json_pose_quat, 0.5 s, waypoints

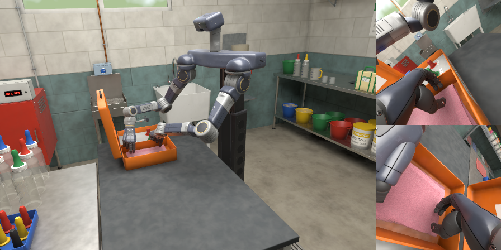R 488 -271 56, 3 -25 -97, 46 86 -21, 25, tips 15 27 124, 24 67 125, 7 67 125, -10 41 65, -21 39 60. L 315 -232 56, -9 -30 -95, 27 91 -31, 25, tips 15 -27 124, 24 -66 125, 6 -67 125, -10 -41 65, -22 -39 59. Base. Camera 1047 1043 741, -57 -74 -36, -78 62 -4
{"right": {"position": [0.488, -0.271, 0.056], "rotation": [0.042, 0.233, 0.964, -0.119], "gripper": 0.025, "thumb": [0.015, 0.027, 0.124], "index": [0.024, 0.067, 0.125], "middle": [0.007, 0.067, 0.125], "ring": [-0.010, 0.041, 0.065], "little": [-0.021, 0.039, 0.060]}, "left": {"position": [0.315, -0.232, 0.056], "rotation": [0.023, -0.144, -0.977, 0.155], "gripper": 0.025, "thumb": [0.015, -0.027, 0.124], "index": [0.024, -0.066, 0.125], "middle": [0.006, -0.067, 0.125], "ring": [-0.010, -0.041, 0.065], "little": [-0.022, -0.039, 0.059]}, "base": [0.000, 0.000, 0.000]}

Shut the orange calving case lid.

{"right": {"position": [0.488, -0.269, 0.056], "gripper": 0.024, "thumb": [0.015, 0.028, 0.124], "middle": [0.006, 0.068, 0.125], "ring": [-0.010, 0.040, 0.066], "little": [-0.021, 0.039, 0.059]}, "left": {"position": [0.315, -0.230, 0.056], "gripper": 0.024, "ring": [-0.010, -0.040, 0.066], "little": [-0.021, -0.039, 0.060]}}
